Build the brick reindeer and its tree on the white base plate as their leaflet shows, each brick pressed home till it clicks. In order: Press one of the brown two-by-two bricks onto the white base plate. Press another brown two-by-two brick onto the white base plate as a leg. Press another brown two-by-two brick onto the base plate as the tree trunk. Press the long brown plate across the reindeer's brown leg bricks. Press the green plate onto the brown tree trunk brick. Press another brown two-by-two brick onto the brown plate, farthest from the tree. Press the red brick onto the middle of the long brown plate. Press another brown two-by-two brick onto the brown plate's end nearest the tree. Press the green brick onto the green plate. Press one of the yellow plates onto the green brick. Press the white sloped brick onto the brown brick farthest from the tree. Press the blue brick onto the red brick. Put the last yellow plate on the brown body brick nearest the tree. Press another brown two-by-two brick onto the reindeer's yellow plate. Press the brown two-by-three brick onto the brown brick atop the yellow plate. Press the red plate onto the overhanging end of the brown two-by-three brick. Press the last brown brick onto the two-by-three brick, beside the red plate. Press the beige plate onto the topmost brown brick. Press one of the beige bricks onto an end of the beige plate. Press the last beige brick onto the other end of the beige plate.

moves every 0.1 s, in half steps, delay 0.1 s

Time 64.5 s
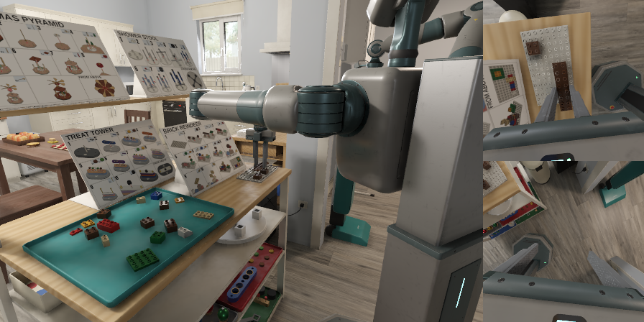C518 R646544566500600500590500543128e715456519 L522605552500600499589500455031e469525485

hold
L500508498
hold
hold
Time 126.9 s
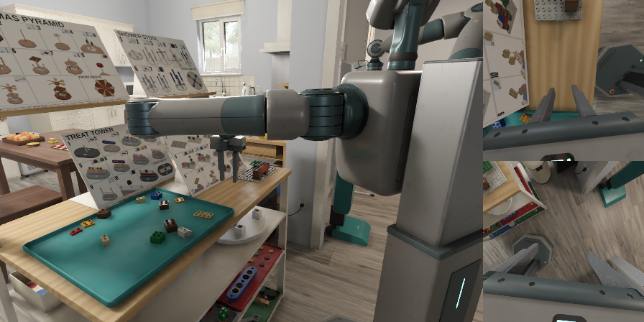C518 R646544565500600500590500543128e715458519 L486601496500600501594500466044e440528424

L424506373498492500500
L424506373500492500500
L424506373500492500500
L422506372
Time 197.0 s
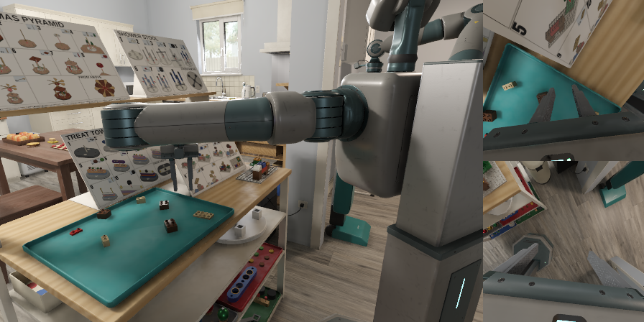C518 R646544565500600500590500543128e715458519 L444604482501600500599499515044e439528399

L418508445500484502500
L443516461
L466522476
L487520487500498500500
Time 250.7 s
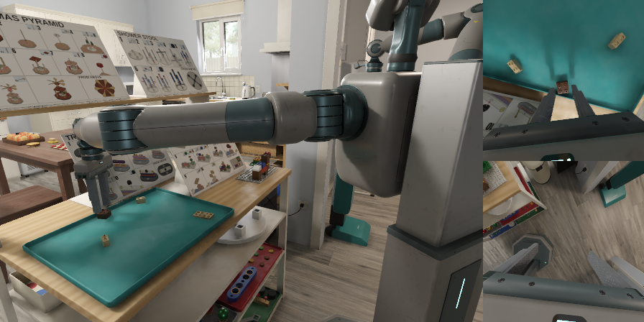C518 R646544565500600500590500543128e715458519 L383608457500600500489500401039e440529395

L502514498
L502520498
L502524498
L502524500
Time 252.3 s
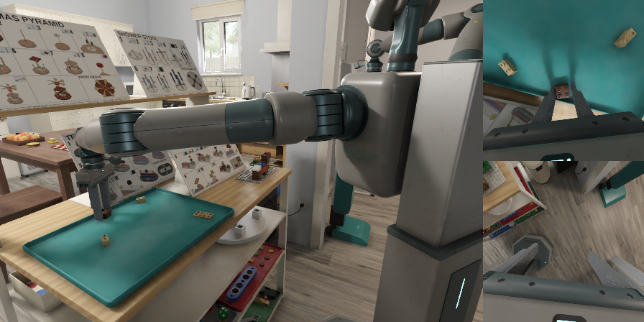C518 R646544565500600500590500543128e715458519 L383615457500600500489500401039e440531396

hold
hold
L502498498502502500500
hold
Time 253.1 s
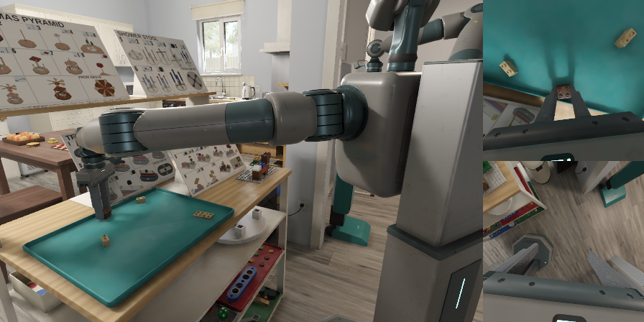C518 R646544565500600500590500543128e715458519 L383615457500600500488500401031e440531395

hold
L502486500
L504464501
L519446508500496502500
L550440525500490500500
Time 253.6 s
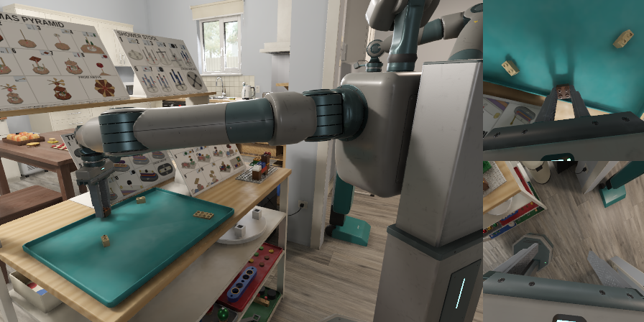C518 R646544565500600500590500543128e715458519 L383612457500600500489500401031e440531395

L582444545500484500500e501480484
L608452559500478500500e500482492
L621458565500474500500
L628462569500472498500
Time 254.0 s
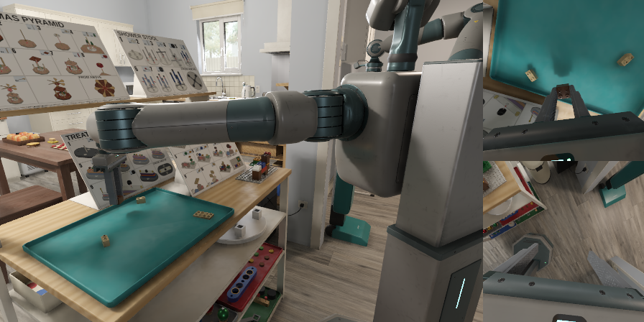C518 R646544565500600500590500543128e715458519 L395604464499600500498500400031e440528392

L630462570500472498500
L630462572500472498500
L630462570500472498500
L630462572500470498500e493490550
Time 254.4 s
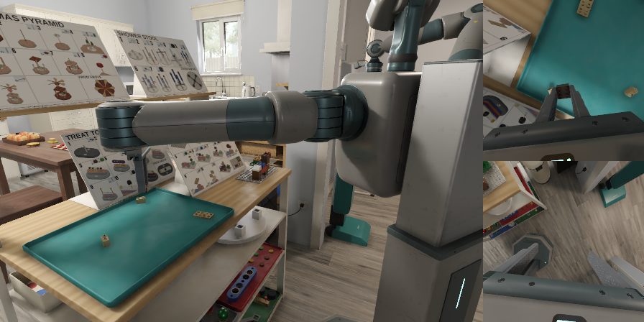C518 R646544565500600500590500543128e715458519 L415598476499600500513500401031e440527393

L630464570500470498500e493490558
Re497498505 L630462572500472498500e494486566
L630464572500472498500e496490575
L627466573500472498500e498488585
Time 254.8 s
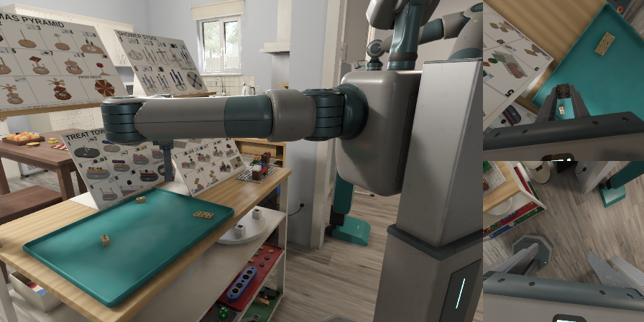C518 R646544565500600500590500543128e715458519 L436592487499600500529501404031e439525401

L625468575500472498500
L624472577500472498500
L624476580500472498500
L623480584500472498500
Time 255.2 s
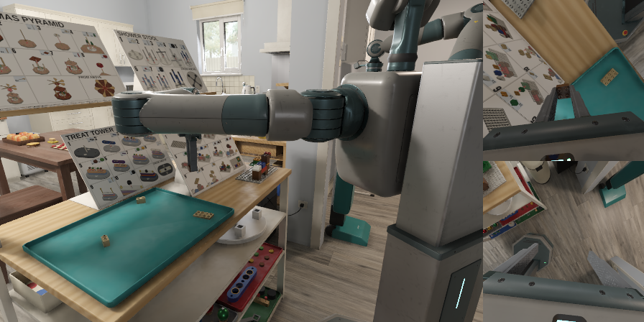C518 R646544565500600500590500543128e715458519 L456588500499600500544501410031e439523414

L620484588500472498500e521488628
L618488589500472498500e527488629
L615492593500472500500e534486632
L612494596500470500500
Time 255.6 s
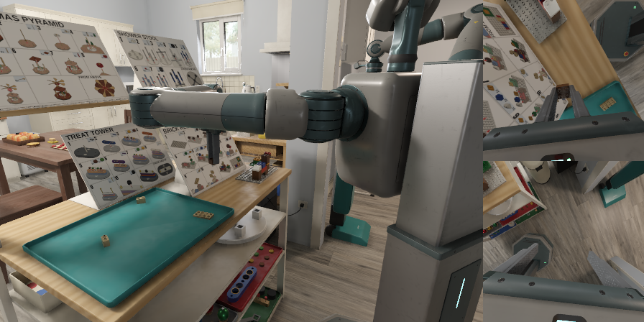C518 R646544565500600500590500543128e715458519 L475586514500600500557500418031e441522433

L612496596500472500500
L611498598502472498500
L611498598502472498500
L611498598502472498500e571494624
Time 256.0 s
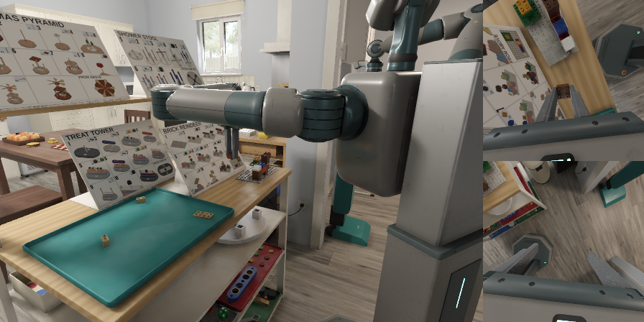C518 R646544566500600500590500543128e715458519 L492585530500600499570500428031e448520454

Re495500503 L612498596502472500500
L612498596502472500500
L608496595502472500500
L605498593502472500500
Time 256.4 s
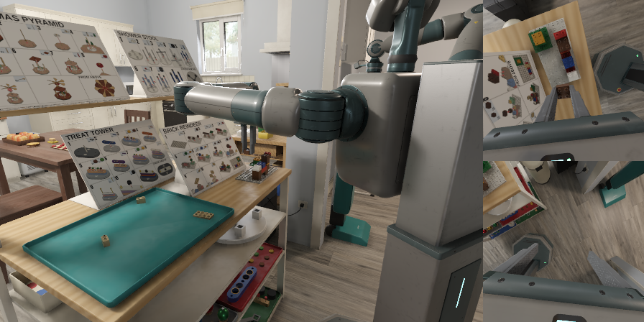C518 R646544566500600500590500543128e715458519 L510585546500600499580500440031e460519474

L594500584502476500500
L583506571502480500500
L560514552502486498500
L536524531
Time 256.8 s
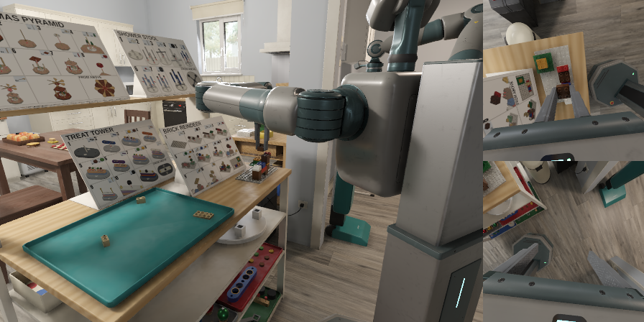C518 R647545566500600500590500543128e715458519 L525586560499600499587500451031e474519490

L515526514502496498500
hold
hold
hold
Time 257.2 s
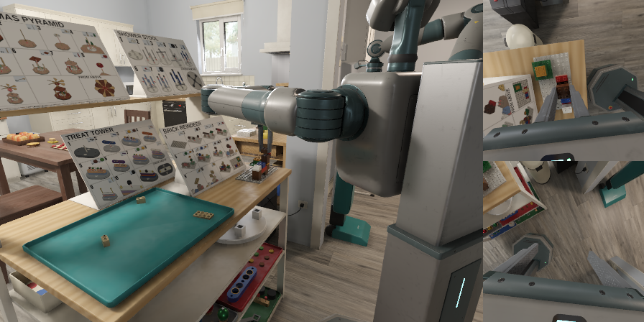C518 R646544566500600500590500543128e715458519 L528589563500600500589500454031e478522493

hold
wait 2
L499500496
L497500495
hold
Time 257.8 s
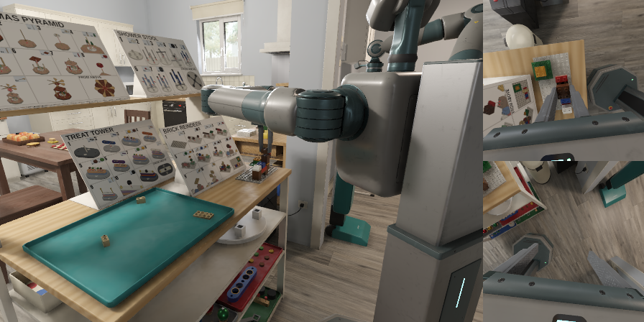C518 R646544566500600500590500543128e715458519 L528590563500600500589500454031e479522494

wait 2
L498500500
L500502502
L500504502
L502504500
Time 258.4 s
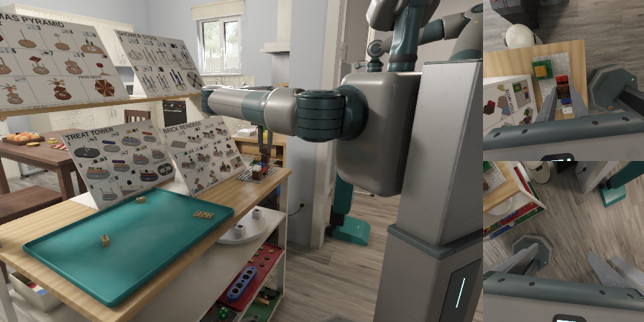C518 R646544566500600500590500543128e715458519 L528590563500600500589500454031e478522493

L500504500
hold
L498504498
L498506498
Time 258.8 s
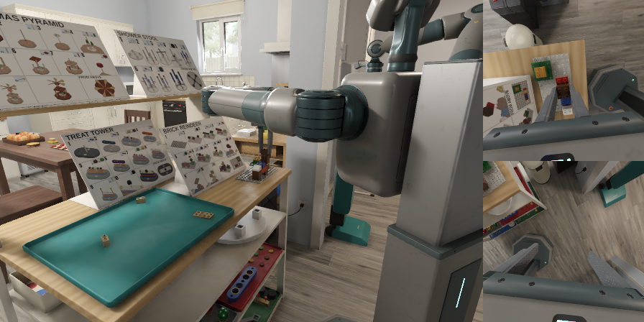C518 R646544566500600500590500543128e715458519 L528591563500600500589500454031e479523494

L498512498
L498516498
L498522498
L500528498
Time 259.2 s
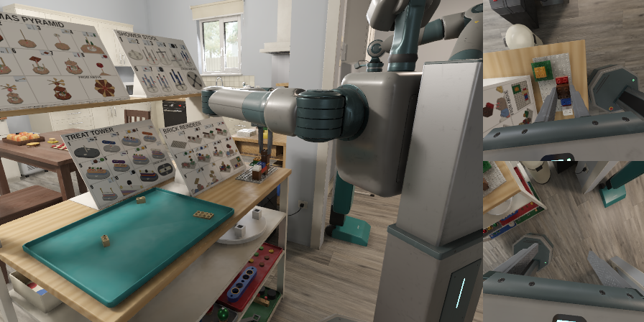C518 R646544565500600500590500543128e715458519 L528592563500600500589500454031e479523494

hold
L500526500
L500518500
L498508498
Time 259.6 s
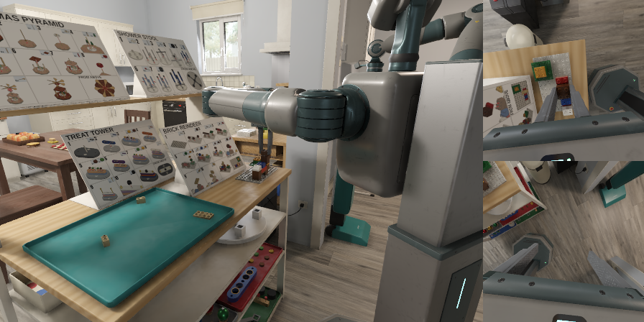C518 R646544565500600500590500543128e715458519 L528592563500600500589500454031e479524494

L498504498
L500502498
hold
hold
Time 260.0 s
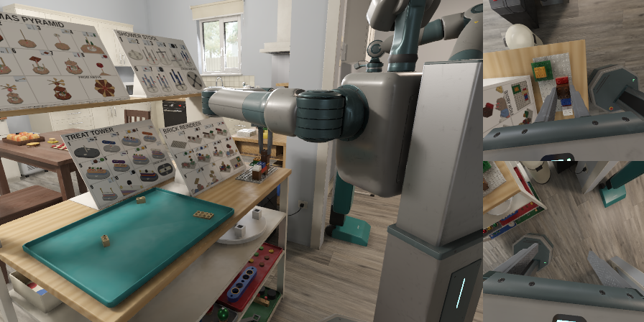C518 R646545566500600500590500543128e715458519 L528592564500600500589500454031e479524494

hold
L498498498
L498496498
L500496498
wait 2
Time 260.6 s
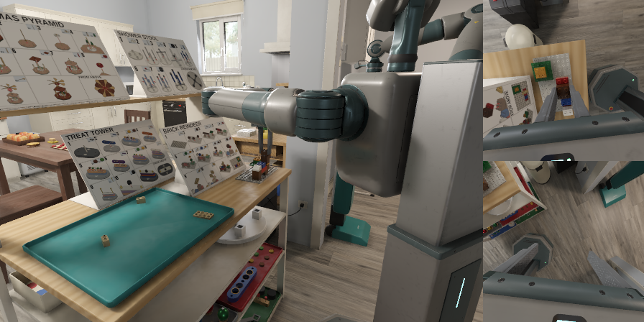C518 R646545566500600500590500543128e715458519 L528592564500600500589500454031e479524494

hold
L500500498
L500504498
L498512498
L498516498
